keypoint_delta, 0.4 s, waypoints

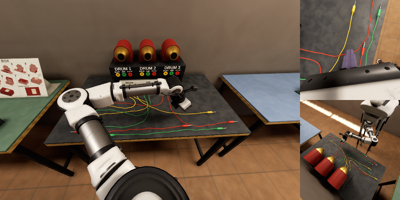R 195 464 414, 43 87 22, 49 -2 -87, 0. Base. Head -4 44. Camera 1382, 0 69 72, 100 0 0

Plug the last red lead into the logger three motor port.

R496503496491501522514500473
